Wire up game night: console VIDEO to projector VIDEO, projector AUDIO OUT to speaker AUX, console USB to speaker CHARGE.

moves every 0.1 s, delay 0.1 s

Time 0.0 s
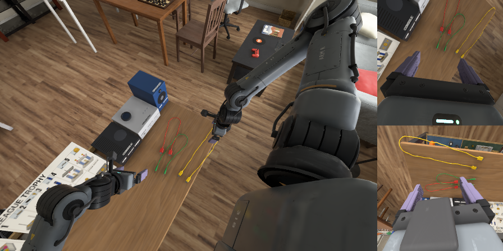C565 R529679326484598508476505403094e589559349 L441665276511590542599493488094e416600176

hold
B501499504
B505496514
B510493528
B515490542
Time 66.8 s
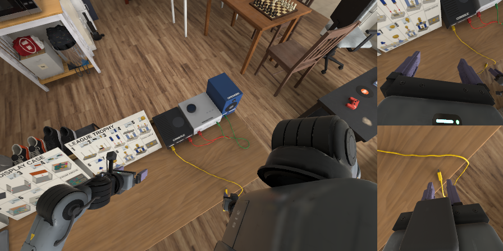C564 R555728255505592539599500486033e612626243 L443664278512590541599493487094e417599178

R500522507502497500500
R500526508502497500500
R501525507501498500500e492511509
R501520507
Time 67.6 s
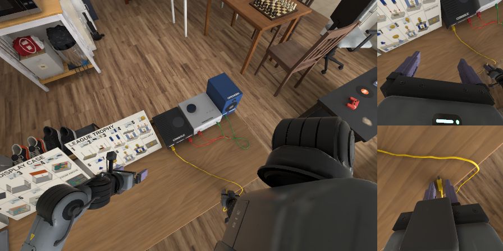C564 R555743260504591542600500491027e607632247 L443664278512590541599493487094e417599178

R500500500500500500473
hold
hold
hold
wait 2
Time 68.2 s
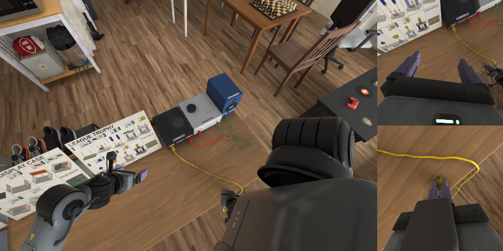C564 R555743260504591542600500491010e607632247 L443664278512590541599493487094e417599178

hold
hold
hold
hold
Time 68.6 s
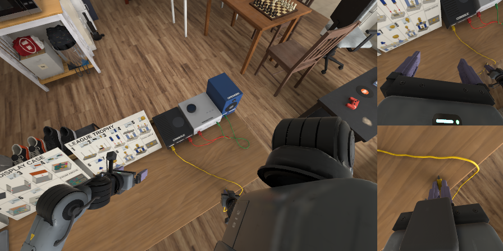C564 R555743260504591542600500491010e607632247 L443664278512590541599493487094e417599178

hold
R499500500e499504510
Re498510525
Re496513533
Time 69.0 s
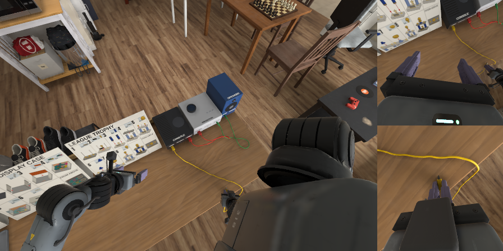C564 R555743260504591542600500491010e607633249 L443664278512590541599493487094e417599178

Re493513535
Re490512534
Re488512532
R500500500e485511531
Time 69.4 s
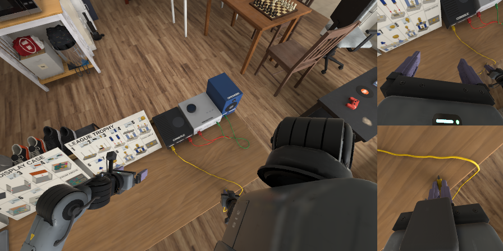C564 R555743260503591542600501491010e604638264 L443664278512590542599493487094e417599178

Re483510530
Re482509528
Re481509526
Re479508525
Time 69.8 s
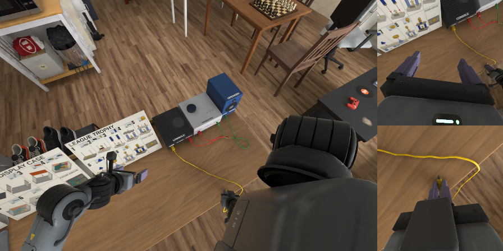C564 R555743260503591542600501491010e597643277 L443664278512590541599493487094e417599178

Re477507523
Re476506521
Re476505521
Re476504520
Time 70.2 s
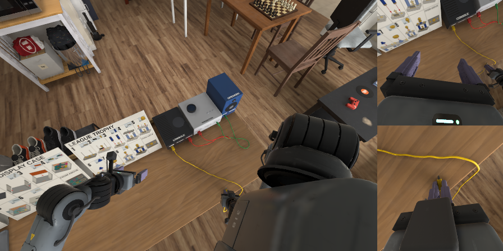C564 R555743260503591542600501491010e587646287 L443664278512590541599493487094e417599178

Re476503518
Re477502517
Re478501517
Re481499516
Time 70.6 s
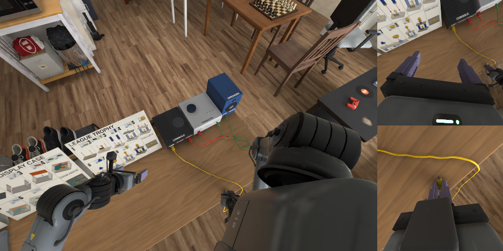C564 R555743260503591542600501491010e576648295 L443664278512590541599493487094e417599178

Re484498515
R501500500e487497515
Re489497514
Re491496513
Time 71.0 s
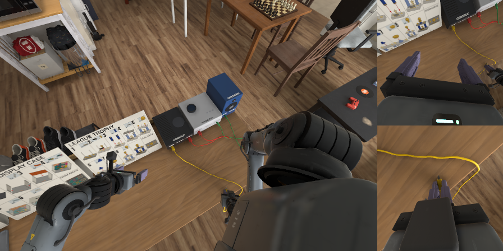C564 R555743260503591542600501491010e568647302 L443664278512590541599493487094e417599178

Re493496512
R499497501500499499500
R497489505500496497500
R493484508501493494500e490493517
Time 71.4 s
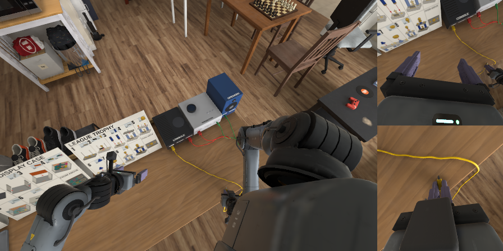C564 R555742260504590542600500491010e564645307 L443664278512590541599493487094e417599178

R486484511502490492500
R480488511502488490500
R478494509502487489500
R475499508502486490500
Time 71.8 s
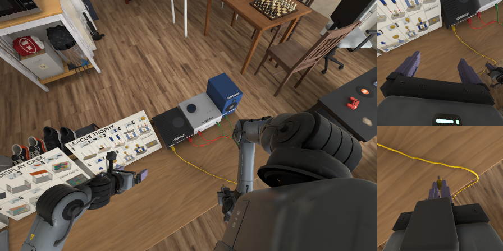C564 R550736264507589545599491504010e561643313 L443664278512590542599493487094e417599178

R473500508502486490500
R473500508502486490500
R474500508502486490500
R473501509502486490500
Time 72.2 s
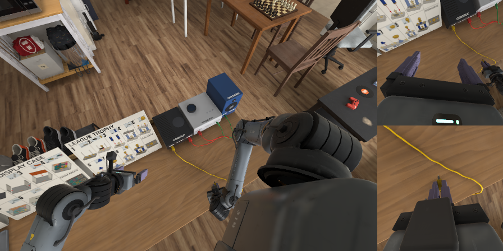C564 R538735268512586550592472526010e561643311 L443664278512590541599493487094e417599178

R473501509503487490500
R473500508503487490500
R473500508502486489500
R473501509502486489500
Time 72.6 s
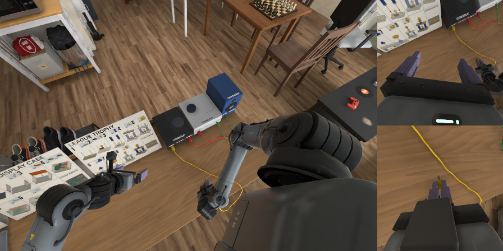C564 R526736272514582556579457543010e558645308 L443664278512590541599493487094e417599178

R473501508502486490500
R473500508502486490500
R473500509502487490500
R473500508502487490500
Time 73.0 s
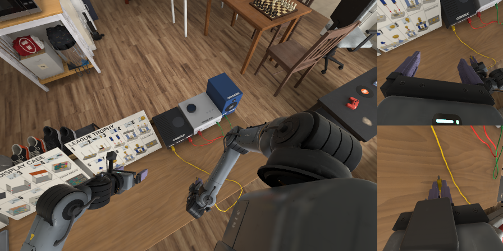C564 R514736276514577562560444557010e552647304 L443664278512590541599493487094e417599178

R473500508502486490500
R474502507502487490500
R480507505502489492500
R487511503501492494500
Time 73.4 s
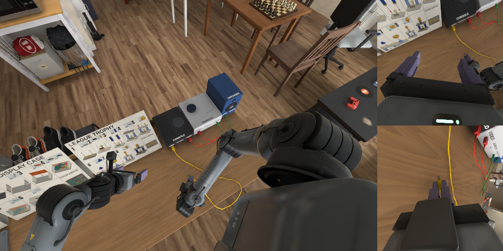C564 R503736280513574566540435564010e545647301 L443664278512590541599493487094e417599178

R494512503501494496500
R498510501500497498500
R500505500500499499500
hold
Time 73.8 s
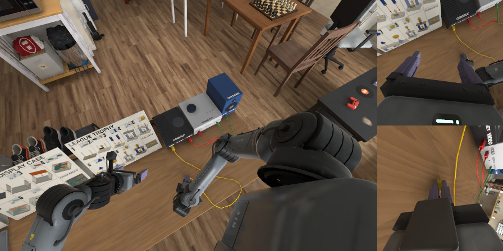C564 R498741281512571569527431567010e541648297 L443664278512590541599493487094e417599178

hold
R500500500500500500510
R500500500500500500508
hold
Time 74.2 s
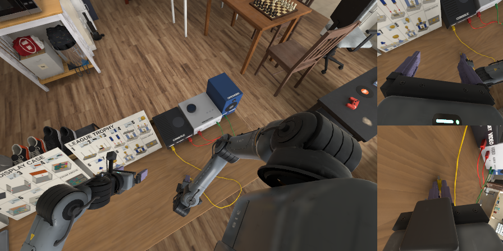C564 R498741281512571569526430567010e541648296 L443664278512590541599493487094e417599178

hold
hold
R499496496
R499491492500500500519
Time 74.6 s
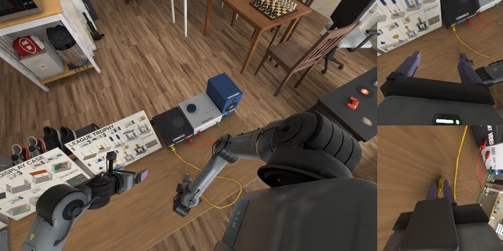C564 R498741281512571569526430567018e541648296 L443664278512590541599493487094e417599178

R499489491497499503500
R501490494494498507500
R504492498491498510500
R504494500489498512500
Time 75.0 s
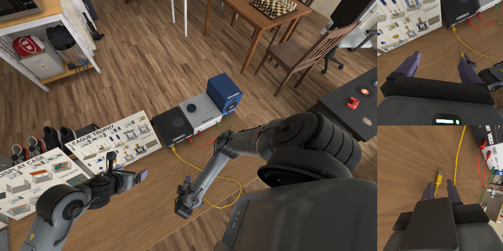C564 R498737277505576565530437572037e543647301 L443664278512590542599493487094e417599178

R504495501488497513500
R505496501487496513500
R505495501487496513500
R504494500488497514500
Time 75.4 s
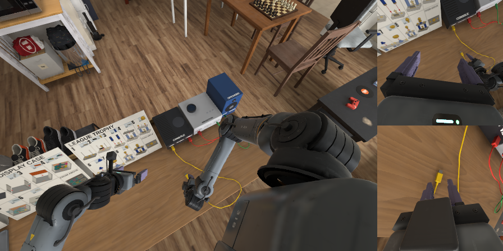C564 R500735278489585551536456582037e547641315 L443664278512590542599493487094e417599178

R504495500488497514500
R505495500487497513500
R505494500487497512500
R505494500488497512500e485483513
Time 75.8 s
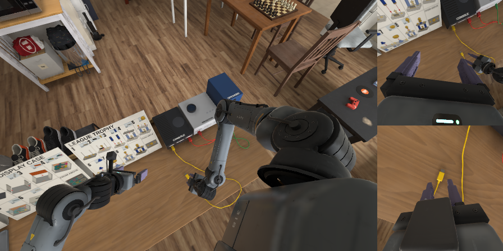C564 R502732277468589533539480590037e542630328 L443664278512590542599493487094e417599178

R504495501491498510500e493490507
R503497501494498507500e500496504
R501498500
R500499500
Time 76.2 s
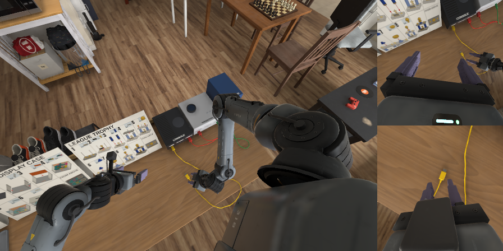C564 R504730278454587519537499593037e538625332 L443664278512590542599493487094e417599178

hold
hold
R499502500500504500494e509505498
R498505501499508500500e517510495
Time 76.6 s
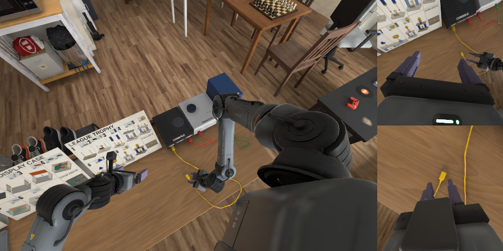C564 R504730278454586519537500593037e538625332 L443664278512590541599493487094e417599178

R498507502500512500500e519513491
R496508503500516500500e517515487
R496508502500517500500e513515486
R496509502500517500500e508514486
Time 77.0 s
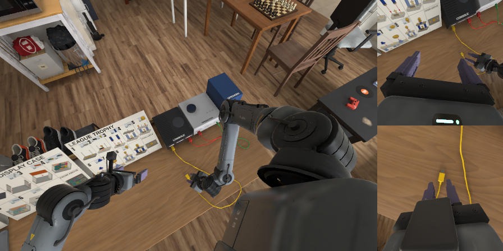C564 R502733279458587528556500583031e546631329 L443664278512590541599493487094e417599178

R495510502500517500500
R494511502500516500500
R495512504500514500500
R496514505500511500500
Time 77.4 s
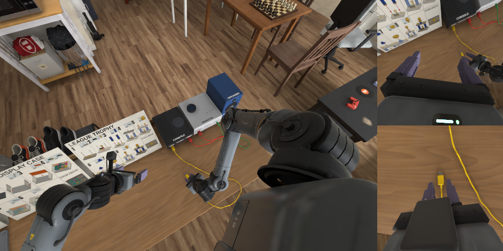C564 R500738280467587537575500567031e550637322 L443664278512590541599493487094e417599178

R496514505
R496512504500502500500
R498507503
hold
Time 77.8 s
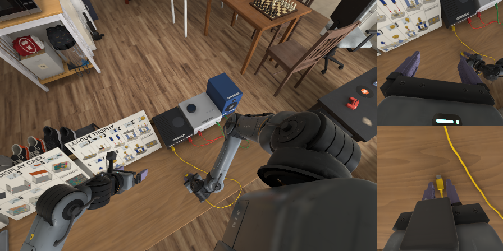C564 R498743282470587540580500560031e552640317 L443664278512590541599493487094e417599178

hold
R500500500500499500469
hold
hold
hold
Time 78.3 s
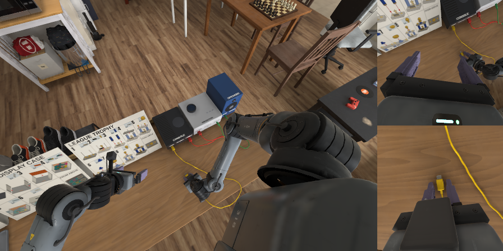C564 R498744282470587540579500561031e553640317 L443664278512590541599493487094e417599178

hold
hold
hold
hold
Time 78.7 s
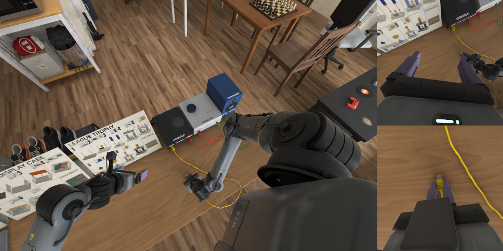C564 R498744282470587540579500561016e553640317 L443664278512590541599493487094e417599178

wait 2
R501488501500502500500
R505476503500503500500
R517472511
R530473518500502501500e499478528
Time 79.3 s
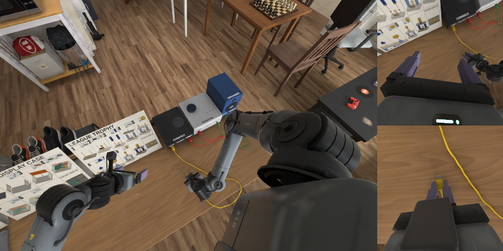C564 R500737283471587540581500559016e553638320 L443664278512590541599493487094e417599178

R539476523e498476528
R542480525501502500500
R544482526e512483518
R544482527e529486514
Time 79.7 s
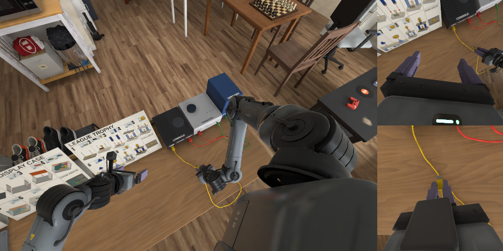C564 R517727292471587541582501557016e553629332 L443664278512590542599493487094e417599178

R545484527500502500500e543484512
R544485528e550479511
R542487531501501500500e553472510
R542490533501501500500e549466509
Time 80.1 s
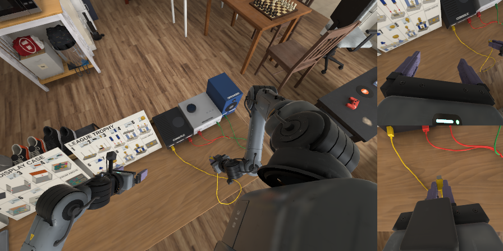C564 R537719304472587541583500555016e571620338 L443664278512590542599493487094e417599178

R541492535
R539495536500501501500
R538498538500502500500
R537501538500502500500
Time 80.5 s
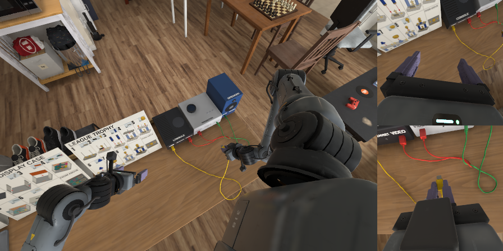C564 R555717320473586542584500554016e588605342 L443664278512590542599493487094e417599178

R535504540500502500500
R533506541
R531508542499502500500
R531509542
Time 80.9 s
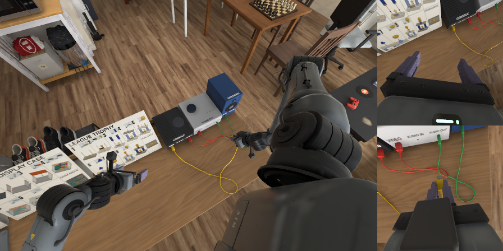C564 R570719338474586543586500552016e594593344 L443664278512590542599493487094e417599178

R531510543500502499500
R530511543
R529511543500502500500e497503501
R527511542500502500500
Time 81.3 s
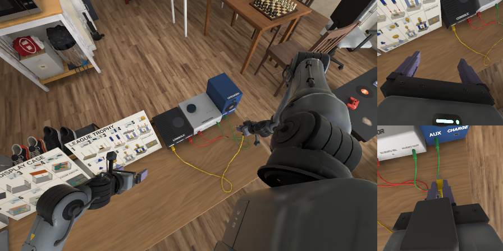C564 R582723355475587543587500550016e596590344 L443664278512590541599493487094e417599178

R517512540
R507515537500501499500
R496517533
R488516528
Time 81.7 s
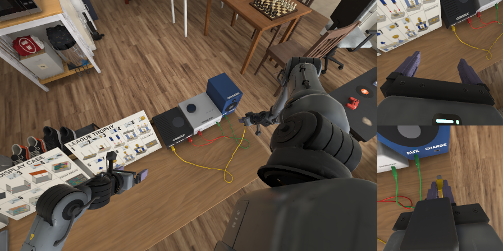C564 R590729373476587544588501548016e593594344 L443664278512590541599493487094e417599178

R486515525
R487514524
R490509518
R494503510
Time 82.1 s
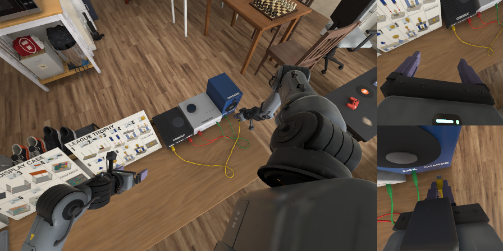C564 R585736385476587544588500548016e589602343 L443664278512590541599493487094e417599178

R498500505
hold
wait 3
R499500500
R498500502
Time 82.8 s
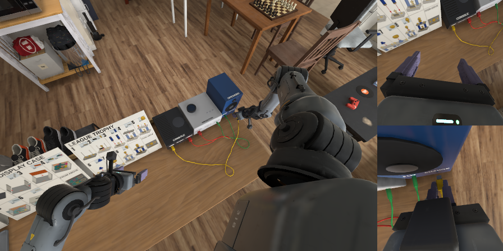C564 R584736387476587544588500547016e588603343 L443664278512590541599493487094e417599178

R498500504
R498499505
R497499505
R497499505
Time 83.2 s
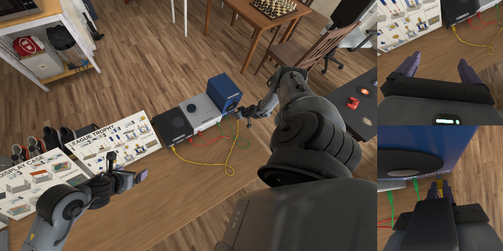C564 R583736388476587544588500547016e588603343 L443664278512590541599493487094e417599178

R497499505
R497499506
R497498507
R496498508
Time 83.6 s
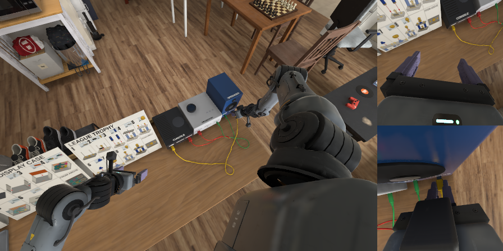C564 R582736390477587543588500548016e587603344 L443664278512590541599493487094e417599178

R495498510
R494498511
R493497512
R493497512
